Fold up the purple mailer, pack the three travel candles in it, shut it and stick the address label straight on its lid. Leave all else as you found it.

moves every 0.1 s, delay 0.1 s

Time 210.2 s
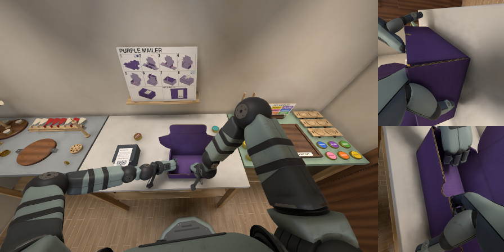C548 R512674315515597483446522581077t513495604i517584605m503584605r489584602e543558316 L474675333496578563400500494004t512475604i521460601m505458603r490455600e397599278

Rm500514499 Li495506497
Li496507496
Li499509495
hold
hold
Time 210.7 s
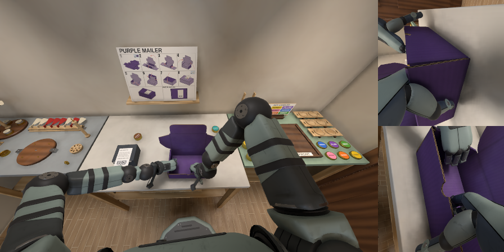C548 R512674315515597483446522581077t513495604i517584605m503584605r489584602e543558316 L474675333496578563400500494004t511475604i518459602m505458603r490456600e397599278

Rm500514500 Li496507496
Lt505469485i495504498m499504497r500500501
L497519501t504473489i496502499m499503498r500499501
Rm500514499 L497520501t504476491i498502499
L497521501t504478492i499502499m500502499
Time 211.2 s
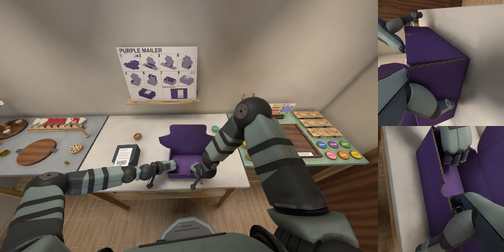C548 R511674315515597484446522581077t513495604i517584605m503584606r489584602e543558316 L474675333496578563400500493004t511475604i518459602m504458603r490456601e397599279

Lt504479493i500501500
L496521502t504480494m500501500
Rm500513499 Lt504481494i500500499
Lt504481494i499500500
Lt504482494
hold
Rm501512499
L496519502t502490498
L496517502502503499500t500499500m499500500
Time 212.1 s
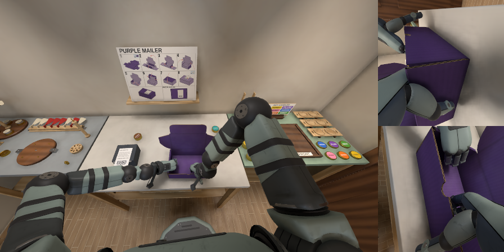C548 R512674315515597484446522581077t513495604i517584605m503584605r489584602e543558316 L474675333496578563400500494006t511476604i516458602m504458603r490455601e397599279

L496514502502502499500t500501500i500499500m500499500
L496511502502501499500r500499500
L496508502502501499500t501500500i500498500m501498500r500498500
Rm500513499 L496505502t501500500i500498500m500498500r500498500
L496502502502501500500t501504499i500495500m500495500r500495500
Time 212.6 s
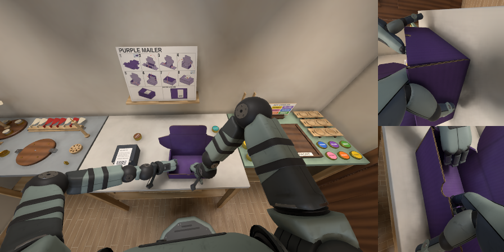C548 R512674314515597483446522581076t513495604i517583605m504583605r489584602e543558315 L474675332496579562400500494010t510478604i516456602m504456604r490454601e397598278

Rm499514499 L496499502501500500500t501507500i500489502m500488501r500488501
L496493502498500498500t502508500i501487503m500486502r500488501
L497484501492501496500t502505500i501489502m500489501r500490501
Ri501501500 L498478500487501495500t501500500
L498477499484501495500t500497500e496480503
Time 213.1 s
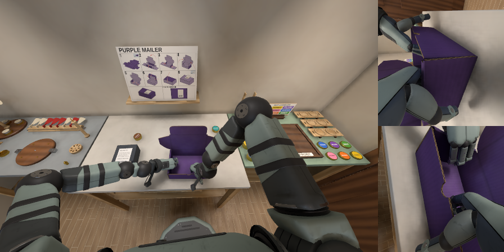C548 R512674314515597483446523581075t513495604i517583605m504582605r489584602e544557314 L473669331499584554400503494032t513486604i517441605m504441605r490440602e395592278

Rm499515499 L497478499482501496500i500498500e497481503
Rm499516499 L497478500482501496500t500497500
L498479500482501496500
L498479499482500496500
Ri502502500 L496478500484498495500
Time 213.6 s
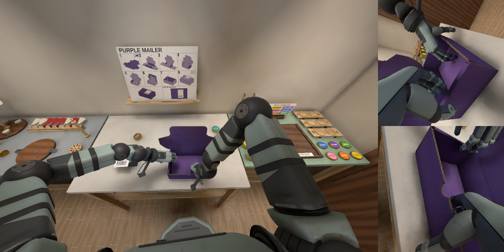C548 R512674314515597483446523581075t513495604i517583605m504583605r489584602e544558314 L472659330506596528401508494030t513482604i517439605m504440605r490439602e395585280

L494478501488492493500
Rm498517499 L493478502490487491500
L493477502491486491500
L493477502492486491500
Ri501502500 L493478503492485491500
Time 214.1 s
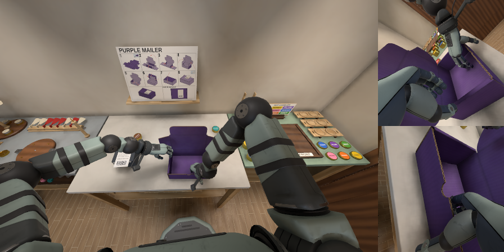C548 R512674314515597483446523581076t513495604i518584605m503583605r489584602e544558315 L469647330517598511405519474030t513482604i517439605m504440605r490439602e391580277

L493478503492485491500
Rm499518498 L493477502492486491500e489501484
L493477502492486491500
L493478502492485491500
Ri500500499 L494478503492486491500
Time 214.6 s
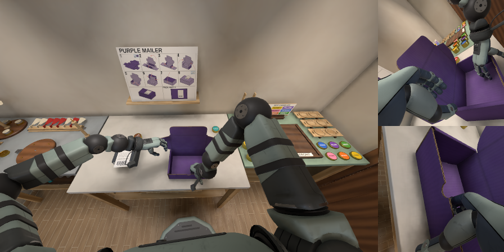C548 R512675314515597483446523581077t513495604i519585606m503583605r489584602e544558315 L465636330531595503420528447030t513482604i517439605m504440605r490439602e385580269

Ri500499499 L495479505491486492500
L497481507491486492500
Ri499499500m499519498 L499482510490486492500
L500483512490486492500
L502485514489487492500
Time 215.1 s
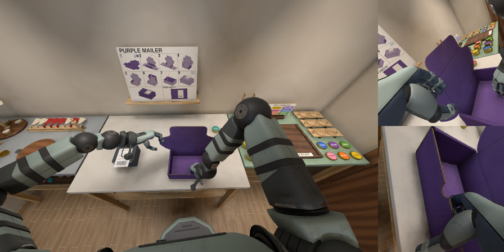C548 R512675314515597483446523581076t513495604i518584605m503582605r489584602e544558315 L464624334546589498443528422030t513482604i517439605m504440605r490439602e383577264

Rm500519498 L503486515489487492500
L504487516489487492500
Rm500520498 L504487516489487492500
L504488517489487492500
L504487517488487492500
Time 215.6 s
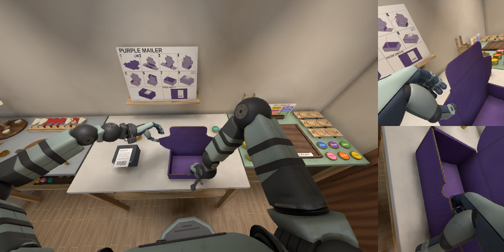C548 R512675314515597483446523581076t513495604i518584605m503583605r489584602e544558315 L465617341559581494465519408030t513482604i517439605m504440605r490439602e384576267

L504487516488487493500
Rm500520497 L504487516489487493500
L504488516489487492500e506501510
L504487516489487492500
Rm500520497 L504488516488487492500
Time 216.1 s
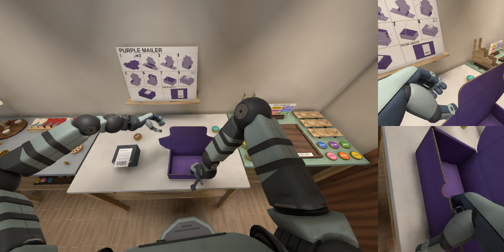C548 R512675314515597483446523581076t513495604i518584605m503583605r489584602e544558315 L467610349571570494489502401030t513482604i517439605m504440605r490439602e387574272

L503489514491489494500
Ri500499501 L502495508495494497500
Rm499520497
hold
Ri500498500
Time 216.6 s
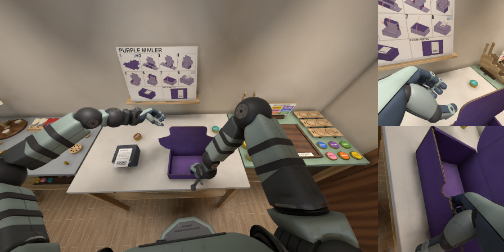C548 R512675314515597483446523581077t513495604i517584606m503583605r489584602e544558315 L468606353577564496501492400030t513482604i517439605m504440605r490439602e390573275

hold
hold
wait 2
L509508499501500500500
Ri500497501m500520498 L518516496502500500500
L524521494502500500500
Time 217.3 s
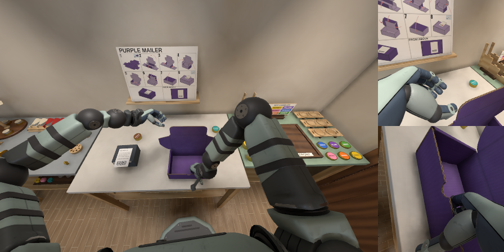C548 R512675314515597483446523581076t513495604i517584605m503583605r489584602e544558315 L470608353577564496501493400030t513482604i517439605m504440605r490439602e390574276

L524520495503500500500
L523520495503500500500
L521519495502499500500
L514511497
Rm500521497 L506504499
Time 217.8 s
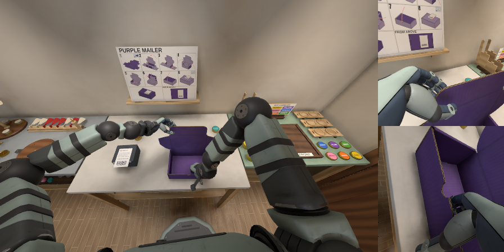C548 R512675314515597483446522581076t513495604i518584605m503583605r489584602e544558314 L481618350576564499502497400030t513482604i517439605m504440605r490439602e393579279

hold
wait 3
Lt500498500i500502500m500502500r500503500
Lt500496500i500504500m500504500r500505500
Rm499522496 Lr500505500
Lt500497500i500504500m500504500r500505500
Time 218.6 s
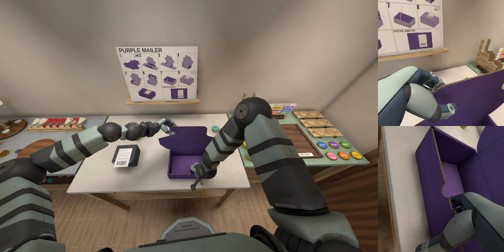C548 R512675314515597483446522581076t513495604i518584605m504583605r489584602e544558314 L482618350576564500502497400025t513479604i517442605m504442605r490443602e393580279

Ri500497500 Lt500497500i500503500m500504500r500505500
Li500504500m500504500r500505500
Lt500497500i500504500m500504500r500505500
Ri500497501 Lt500497500i500504500m500504500r500505500
Lt500497500i500504500m500504500r500505500
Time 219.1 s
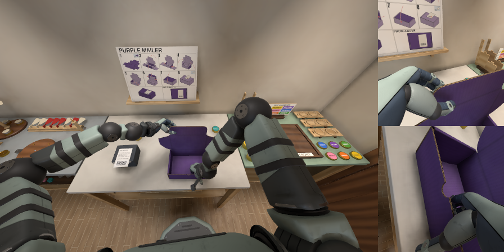C548 R512675314515597483446523581076t513495604i518583605m503583605r489584602e544558315 L482618350576564500502497400016t513476604i517447605m504448605r490449602e393580279

Lt500497500i500504500m500504500r500505500
Lt499497500i500504500m500504500r500505500
Lt499496500i500504500m500504500r500504500
Ri500499500 Lt500496500i500504500m500504500
Rm500515498 Lt500496500i500504500m500504500
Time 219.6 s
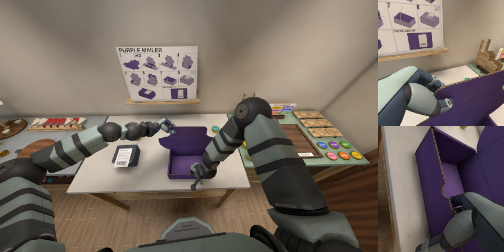C548 R512675314515597483446522581078t513495604i518582606m503588604r489584602e544558314 L482618350577564500502497400005t512471604i517453605m504454605r489457602e393580279

Rm500512499 Lt501500500i500504500m500501500
Ri500501500m500509500 Lt501496498i500501499r500502499
Rm500506501 Lt501491497i500503498m500501499
Rm500503502 Lt501487495i500504497m500502498r501502499
Ri500501500m500500503 Lt501489496r501503499
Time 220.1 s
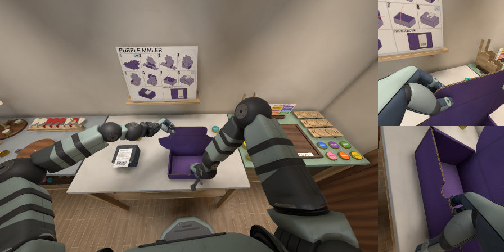C548 R512675314515598484446521581081t513495604i518583606m503595603r489584602e544558314 L482619350576564500502497400000t513469604i517457604m504456605r489457603e393580279

Rm501497503 Li500505498
Rm501495503 Lm500503499
Rm501493503
Rm501491503 Li499505498
Rm500489504
Rm500488504
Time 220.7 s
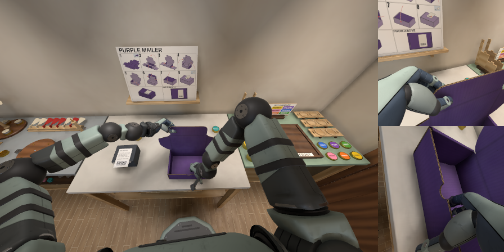C548 R511674314514598485446521581081t513495604i518584606m503593604r489584602e544558314 L482619350577564500502497400000t513468604i518457604m504456605r490457603e394580279

Rm500487504
Rm500485503 L502500498505500500500
Rm500484503 L503498495512500500500
Rm500483503 L504498492517500500500e493516489
Rm501482503 L505498492518500500500e493519488
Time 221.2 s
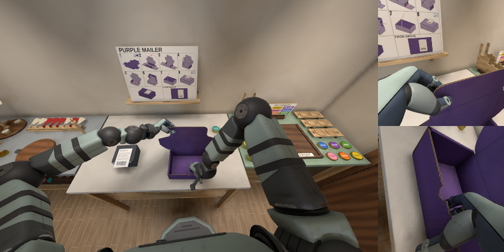C548 R511674314514598485446521581079t513495604i518584606m503590604r489584602e544558313 L483618348576564509502512401000t513468603i518456604m504457605r490458602e392583275

Rm501482503 L505499493519500500500
Rm501484502 L503500494519500500500
L501502494519500499500
Rm500496501 L501503494519500499500
Rm500501500 L501505495519500500500t499491497i499507497
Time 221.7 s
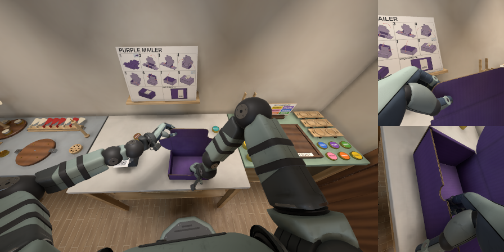C548 R511675314514598483446522581072t513495604i517586605m504572607r489584602e544558314 L483619346576559527501541409000t514467603i518455605m504457604r490460602e389591271

Ri501496501m500504500 L501506496519500500500
Rm500507500 L501508496519500500500
Ri501495501m500508499 L501509495519500501500t498493498i500510496
Ri501494501m500510499 L501511495518500501500
Ri501493501m500511499 L501513496518499500500t496494498i500509497
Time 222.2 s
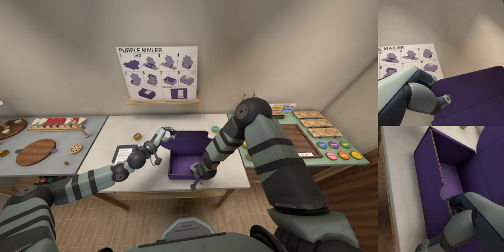C548 R511675314514598483446522581074t513495604i517587604m504576606r489584602e544558315 L483620344576545547501571430000t515465603i517453605m504457604r490460602e391602268

Ri501492502m500511499 L501514497518499500500e512525497
Ri501491502m499511499 L501516497519499501500e513525497
Rm499511499 L501517498518500501500e514523498
Ri501489503m499511500 L501517498518500501500
Rm499511500 L501518499518500501500t494497499m500504498
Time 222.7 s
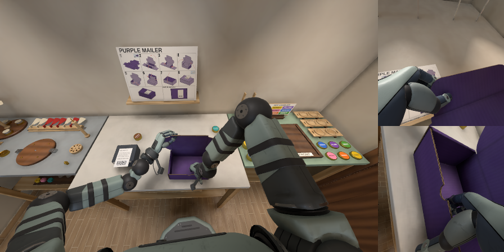C548 R511675314514598483446522581077t513495604i517587604m504581605r489584602e544558315 L483623342576526560501591458000t515463602i517451606m504455605r490459602e397613267

Ri501488503 L501518499518500501500
Rm499511500 L501518500517500501500t495498499i500513495
Ri501488502 L501517500517500501500m501506497r501504498
Ri501489502m499510500 L502515501513500501500
L502511501506500501500i498510496r501507497
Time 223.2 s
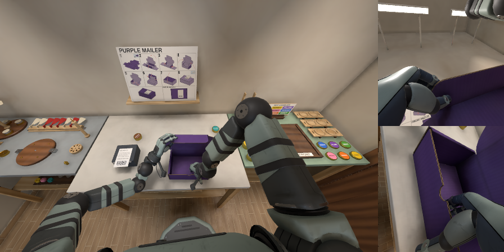C548 R511675314514598483446522581076t513495604i518582606m504585604r489584602e544558315 L483627342575508565501599487000t512465603i519454605m504454605r490455603e405620268

Ri501493501 Lm500506497
Ri501496500m499505501 Lt499495498r501508496
Ri501498500m499503501 Li499507497
Ri501500500m499501502 L501506501t500497499i500504499m500503499r501504498
Ri500502500m499499502 L501507501t500499500i501500500m501500500r500500501
Ri500504500m499498503 L501509500t500501500i500499500m500499500r500499500
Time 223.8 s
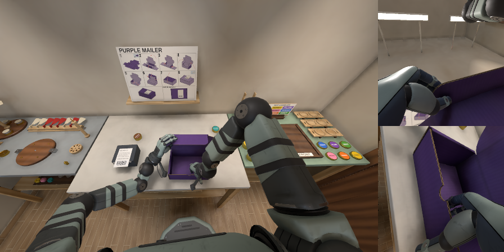C548 R511675314514598484446522581076t513495604i518576606m503590604r489584602e544558315 L483628342575506566500600491000t511466603i517454605m504454606r489454604e408623269

Ri500505499m499496503 L501509498
Ri500507499m499495503 L503510495495500501500t500502500i499501499m500501499r500501499
Ri500506499m499494503 L504510491489499501500t500502500i500502499m500502499
Rm499494503 L504510488484499501500t500505500i500498499m501499498r501500498
Rm500493503 L505511487482499501500t501510501i500493499m500494498r501496498
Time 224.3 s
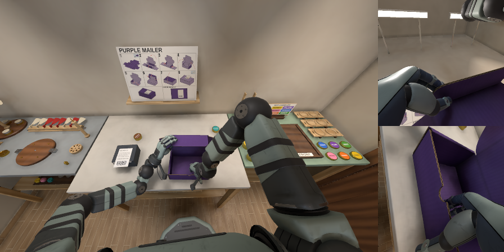C548 R511675314514598484446521581078t513495604i518583606m503589604r489584602e544558314 L483630339574509567500599486006t511468603i517450606m504448607r488446605e406622267

Ri499500500m500492503 L506511489481498501500t501513501i500488498m500490497r501494496
Rm500492503 L506510492481498501500t501514501i500484499m499489497r501494496e487495490
Rm500491503 L505510494480498502500t501511500i500485498m499491497r501495496
Rm500491503 L504512496480499502500i500494500m499495498r501500497
Rm500490503 L504514500483499502500t500503500i500501501r500505498
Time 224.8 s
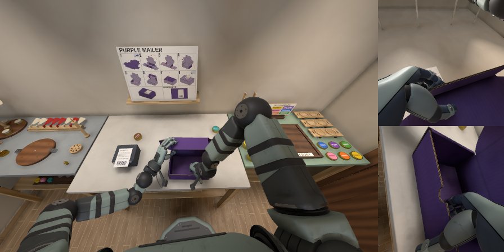C548 R511674315514598484446521581079t513495604i518584606m503588605r489584602e544558314 L484633334571529565501591458040t512484604i518433604m504430604r490427601e399618262

Rt499500500m500489503 L503518504488500501500m499504501r500508499
Rm501488503 L503519506m499507501r500512500
Rm501487503 L503517504494501501500m499510501r498516500
Rt500502500m501494502 L504509496493501501500m499514500r498519501
Rt500507501i500497501m500497501r500496500 L503495486491500500500m499511500r498518500
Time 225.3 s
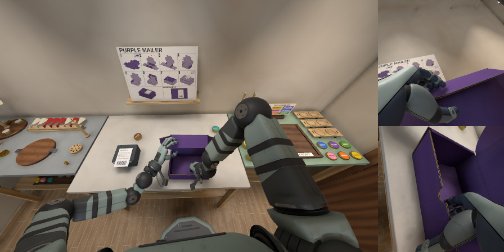C548 R511674315514598484446521581079t512495604i517584606m503587605r489584602e544558315 L484637335570539561501584445044t512487604i518434605m504427604r492420599e398617263

Rt500511502i500495501m500497501 L503488477490501500500m500503501r499513500
Rm500497501 L502490471490501500500m500499501r499513499
Rt500504500i500497500 L496497478489501499500r499511499
Rt500500499r500499500 L486505493485501497500r499508500
Rt500498499i500498500 L477509507482501496500r499504500
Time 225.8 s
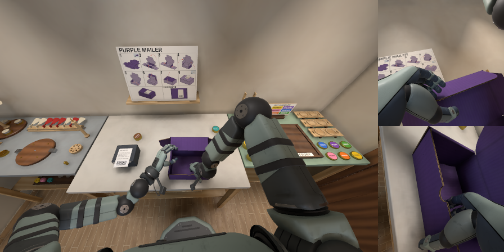C548 R511674314515598484446521581070t513504606i517583606m503589604r489580602e544558314 L484634324570547554501574433040t512487604i518434605m503435605r490441600e392613258

Ri500497501r500498500 L474510512482501496500r499493502e483477491
Rm500495502r500497500 L474510511482501496500r500490502
Ri500497500 L474510510482501495500r500491502
Rt500499500 L474509511482501495500
L474510511482501495500
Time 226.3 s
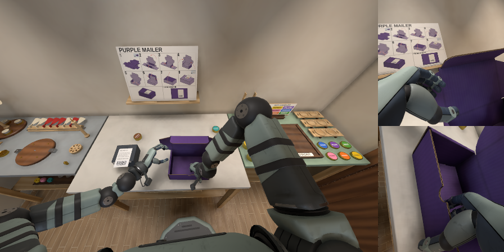C548 R511674314514598484446522581071t513502605i517583605m503588604r489577602e544558314 L469640329575556535506547412040t512487604i518434605m503434605r489435602e383599253

Rt500499500 L474510511482501496500
L475510510482501496500
Rt500499500 L475510512482501496500
L475512515483501496500
L481515523486501496500
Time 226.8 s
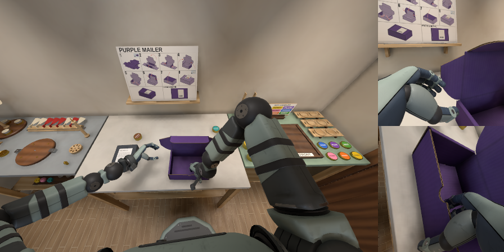C548 R511674314515598484446522581072t513500605i517583605m503588604r489577602e544558314 L455645334581557515507516402040t512487604i518434605m503434605r489435602e381591252

L493519535491500498500
L501517533496500499500
L504509518e510510514
L502502504
hold
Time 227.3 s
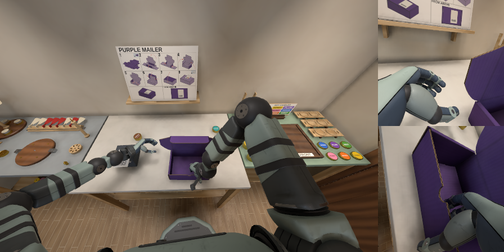C548 R511674314514598484446522581073t513500605i518583605m504587604r489577602e544558313 L452652345583555508507504400040t512487604i518434605m503434605r489435602e385595261

hold
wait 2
L502499500
hold
hold
L501499499
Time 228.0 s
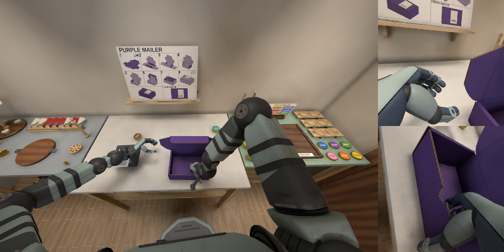C548 R511675314515598484446522581073t513500605i517583605m503588604r489577602e544558314 L452652346583556509507505400040t512487604i518434605m503434605r489435602e385595261

hold
L503499500
L516500500
R506509494 L530500499500501500500
R506510494 L537500498
L535500498
L522500492
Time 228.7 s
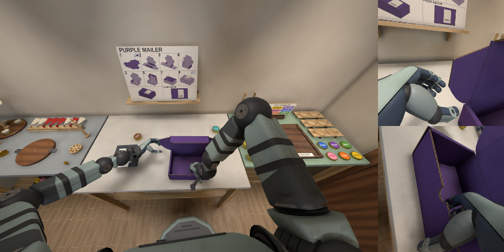C548 R511675314514598484446521581073t513500605i517583605m503587604r489577602e544558314 L463652345583555508506505400040t512487604i518434605m503434605r489435602e389597266

L508500485
R505510494 L499500481501499500500
L499499481501498500500
L500500484501498500500
L501500487501498500500i500502500e496503490
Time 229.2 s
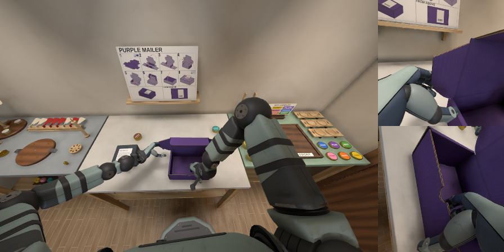C548 R511675314514598484446521581072t513500605i517582605m503587604r489577602e544558314 L466652338583555510508506401042t512487604i518433605m503433605r489435602e386597261

L501500487501498500500e496504489
L501499487501498500500i500504500m501503499
R506510494 L504497486502498500500i500505500m501504499
L508496485503497500500i500506500
L513495487504495500500m500503500
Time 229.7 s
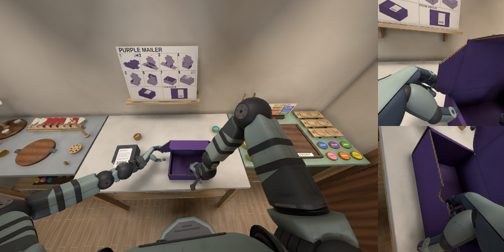C548 R511675314514598484446521581072t513500605i517582605m503587604r489577602e544558314 L466651333582555514512508401042t512487604i518431605m504433605r489435602e384598257

L517494491505493500500i500507500
L520494495506492500500i500507500m500499500
L520495498506492500500
L520497501506492500500i501506499
L521498503506492500500
